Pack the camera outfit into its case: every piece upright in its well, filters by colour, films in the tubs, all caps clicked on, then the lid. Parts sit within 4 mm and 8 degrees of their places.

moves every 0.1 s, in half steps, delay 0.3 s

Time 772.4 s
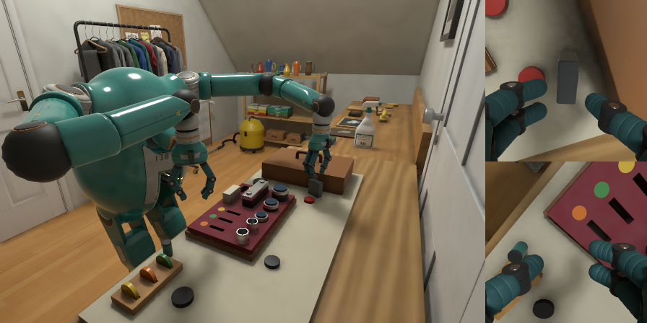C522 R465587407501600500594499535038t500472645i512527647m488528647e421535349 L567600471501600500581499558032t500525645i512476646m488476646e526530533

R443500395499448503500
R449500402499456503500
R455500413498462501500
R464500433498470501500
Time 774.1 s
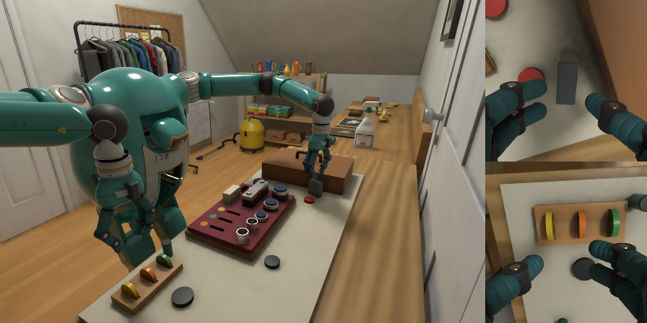C522 R442588364500600500548500588038t500472645i512527647m488528647e370520344 L567600471501600500581499558032t500525645i512476646m488476646e526530534

L500524500499502503500
L500548500
L498550501500500500500
L500536500
L500520500
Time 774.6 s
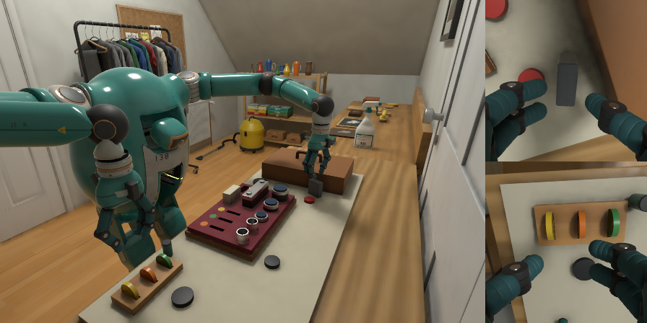C522 R442587364500600500548500588038t500472645i512527647m488528647e370520344 L566601472501600500582500558032t500525645i512476646m488476646e526531534

hold
hold
L500502500t500496500i500504500m500504500
L500504500t500495500i500505500m500505500
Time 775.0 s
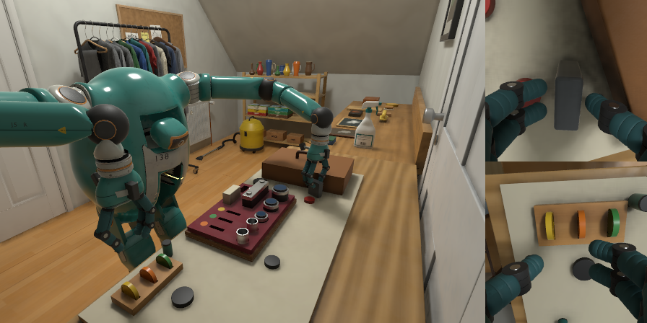C522 R442588364500600500548500588038t500472645i512527647m488528647e370520344 L566610472501600500582500558032t500525645i512476646m488476646e526535533

hold
Lt500495500i500505500m500505500
Lt500495500i500505500m500505500
Lt500495500i500505500m500505500
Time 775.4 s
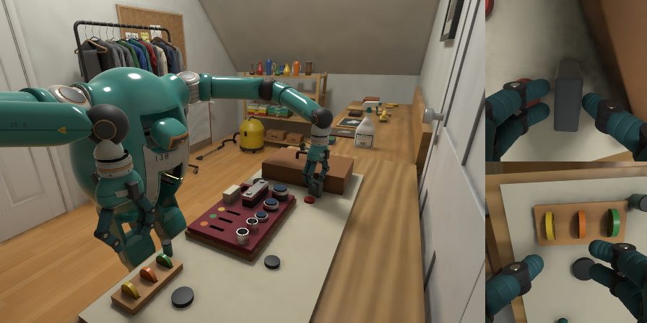C522 R442588364500600500548500588038t500472645i512527647m488528647e370520344 L566610472501600500582500558026t500522645i512479646m488479646e526535533

Lt500499500i500501500m500501500
L500496500500502500500t500494497i500504498m500504498
L498478501500518500500t500488495i500508497m500508497
L497458499500536500500t500484494i500511496m500511496
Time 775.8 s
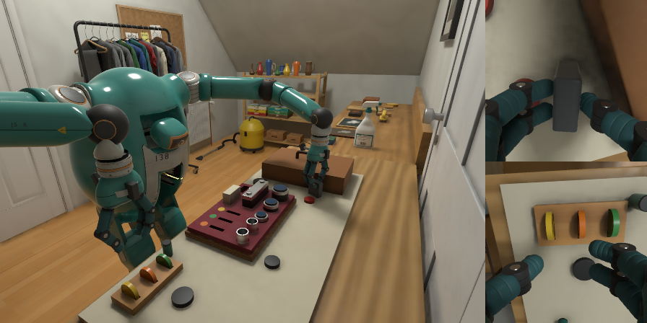C522 R442588364500600500548500588038t500472645i512527647m488528647e370520344 L566610472501600500582500558019t500519646i512483647m488483647e526535533

L493444499500554500500t500486494
L486442499500566500500t500486494i500512496m500512496
L477446499500572500500
L470452501500574500500
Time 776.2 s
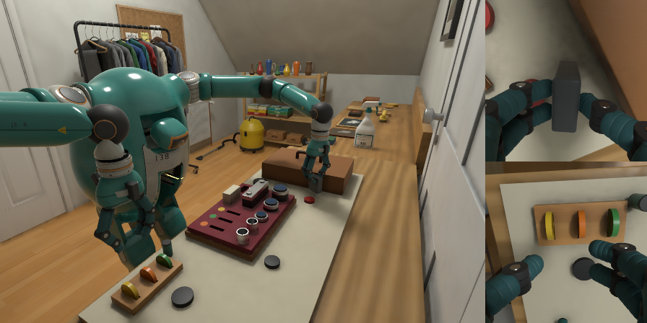C522 R442588364500600500548500588038t500472645i512527647m488528647e370520344 L566604472501600500591499541017t500517645i512483646m488483646e526533534

L465460499500574500500e497472515
L462466498501574502500
L460474498501574502500
L458478499500574500500
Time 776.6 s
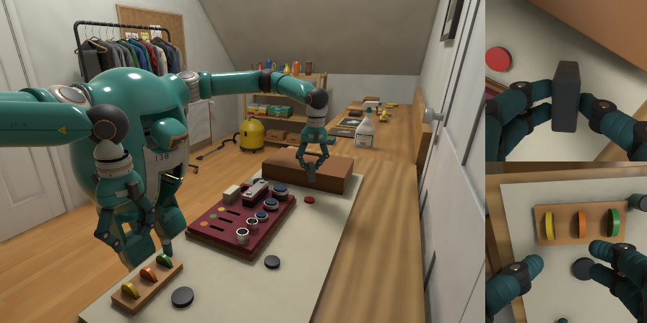C522 R442588364500600500548500588038t500472645i512527647m488528647e370520344 L560593472501600500599499488017t500517645i512483646m488483646e525527537

L456482500500574500500
L456484500500574500500
L456490500501574502500
L455492498501574502500
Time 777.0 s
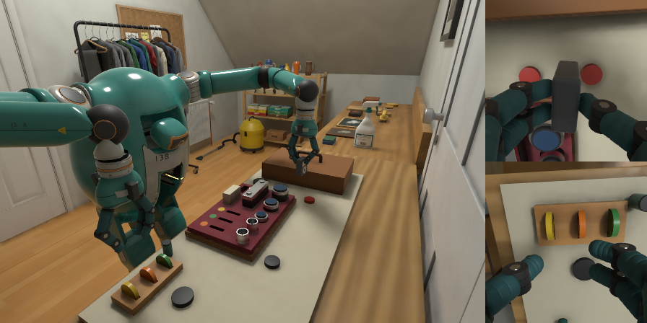C522 R442588364500600500548500588038t500472645i512527647m488528647e370520344 L551587471501600500577499436017t500517645i512483646m488483646e525523541

L455494498500572500500
L456496500500574500500
L456498500501574502500e497492506
L455498498501574502500
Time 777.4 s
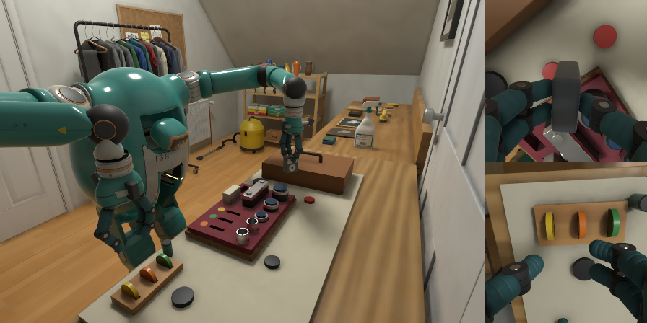C522 R442588364500600500548500588038t500472645i512527647m488528647e370520344 L541585471501600500531500405017t500517645i512483646m488483646e524522543

L455498498500574500500
L453502499499574503500
L455500498499574503500
L455502498500574500500
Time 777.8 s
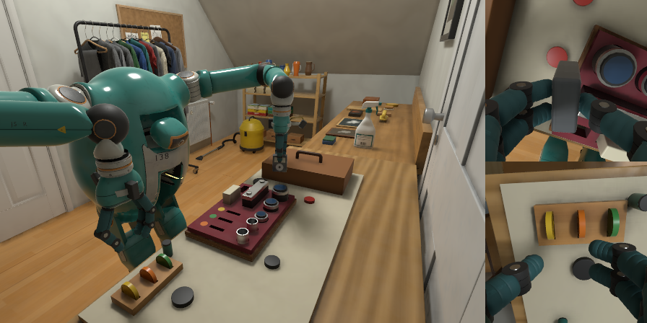C522 R442587364500600500548500588038t500472645i512527647m488528647e370520344 L532584470501600500475500403017t500517645i512483646m488483646e523521544

L453504499500574500500
L453506499500574500500e501498497
L453508499500572500500
L452512500500572500500
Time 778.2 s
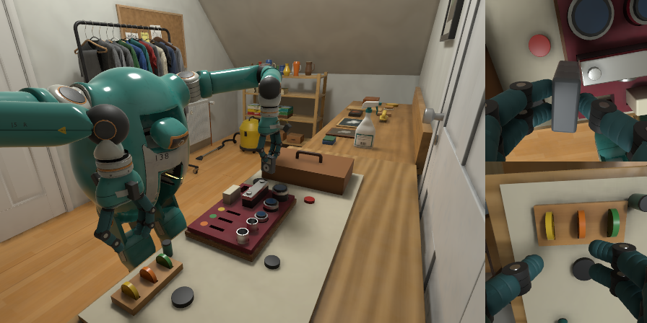C522 R442588364500600500548500588038t500472645i512527647m488528647e370520344 L521585470501600500427501432017t500517645i512483646m488483646e523522545

L451516498501574502500
L452520497501574502500
L455532498498574501500
L461540499498572501500e504520486
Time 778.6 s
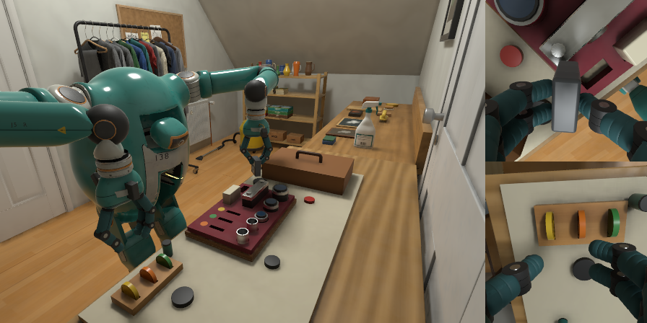C522 R442588364500600500548500588038t500472645i512527647m488528647e370520344 L511587470501600499402501481017t500517645i512483646m488483646e524523543

L473544501500560500500e504520486
L487542501500544500500
L496526500500524500500
hold
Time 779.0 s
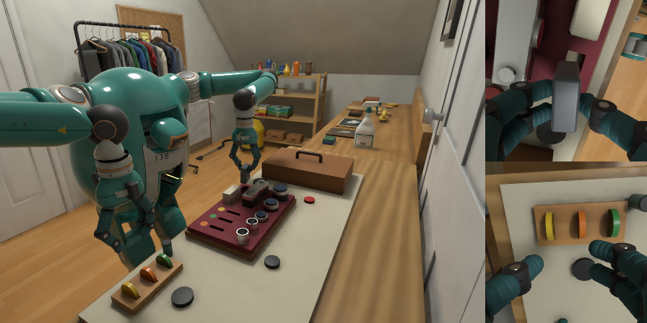C522 R442588364500600500548500588038t500472645i512527647m488528647e370520344 L502595469501600499407501536017t500517645i512483646m488483646e525527540

hold
L500500500
hold
L498506501499500498500
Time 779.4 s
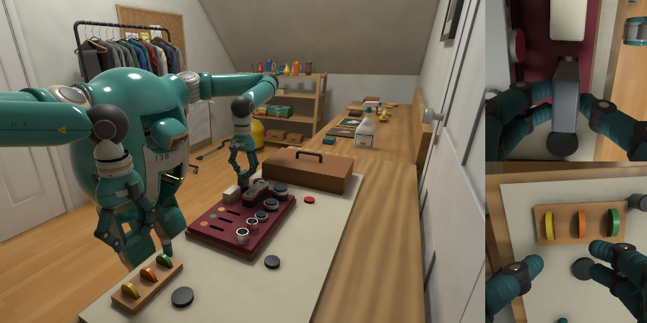C522 R442587364500600500548500588038t500472645i512527647m488528647e370520344 L500600469501600499413501550017t500517645i512483646m488483646e525530539

L498512501495498496500
L498514501
L498516501
L500520500
L500524500
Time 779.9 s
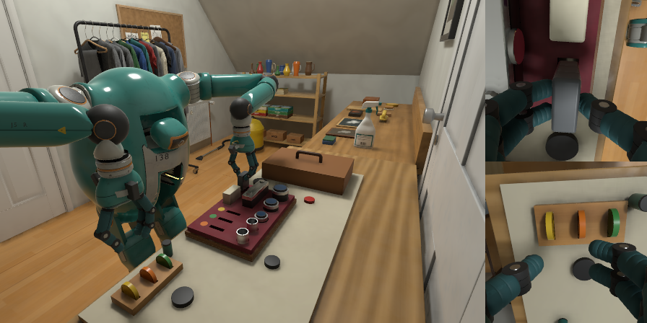C522 R442588364500600500548500588038t500472645i512527647m488528647e370520344 L500602469503600497413504549017t500517645i512483646m488483646e525531540

L500524500
L500520500
L500512500
hold
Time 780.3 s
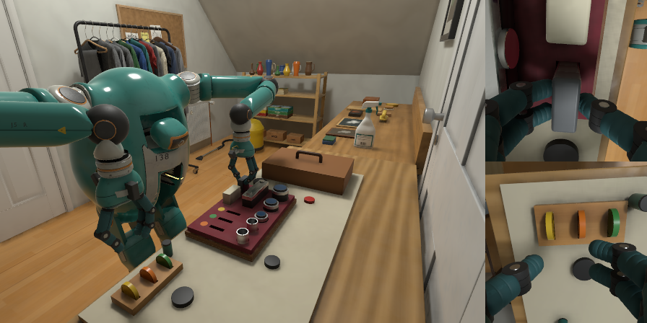C522 R442588364500600500548500588038t500472645i512527647m488528647e370520344 L500606469503600497413504549017t500517645i512483646m488483646e525534540

hold
R510502517t500504500i500495500m500495500 L500502500t500490497i500509497m500509497
R521506537t500505500i500494500e535514492 Lt500497499i500503499m500503499
R531518551t500505500m500494500e551526489 Lt500501500i500499500m500499500
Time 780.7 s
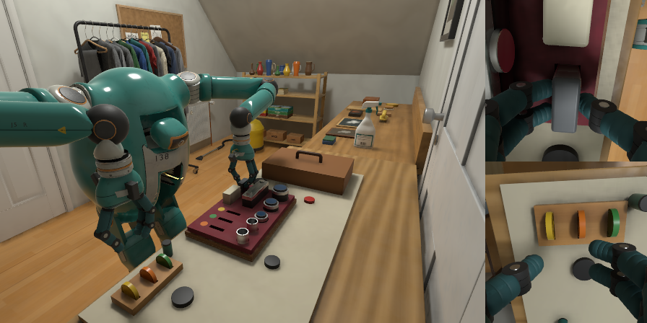C522 R442588364500600500548500588038t500472645i512527647m488528647e370520344 L500609469503600497413504549017t500517645i512483646m488483646e525536540

R536532560500502500500t500505500i500494500m500494500e563540490 L500498500t500502500i500498500m500498500
R531552551t500502500i500499500m500498500 L500480500t500503500i500497500m500497500
R522566538t500505499i500496499m500496499 L501456502t500504500i500496500m500496500
R510560522t500502500i500498500m500498500 L511430512t500504500i500496500m500496500
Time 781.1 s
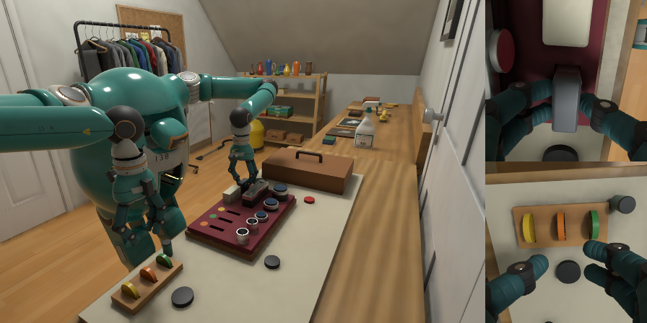C522 R447590373500600500548500588028t500477645i512522647m488522647e377524342 L500609469503600497413504549020t500519645i512482647m488482647e525536539

R502544508t500505499i500495499m500495499 L526418526
R501522502t500499500i500499500m500500501 L550428548503500501500t500502500
R501508502t500500501m500500501 L571446568i500499500
Rm500501500 L581466578502500503500t500501500e460460592
